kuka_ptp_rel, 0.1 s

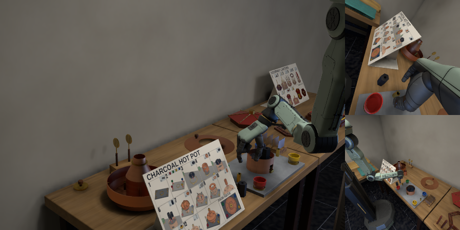R joints 19 4 94 37 -98 -89, 479 -10 143, 0 -1 -100, 26 97 -1, 32, tips 20 21 149, 19 92 150, 8 52 89, -13 48 79. Torso joints 794. Base. Camera -686 999 872, 83 -45 -34, -47 -88 2

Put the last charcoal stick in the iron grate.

PTP_REL {A1 -1.85, A2 -1.29, A3 0.35, A4 -0.13, A5 0.74, A6 -0.51}
GRIP(32.2)
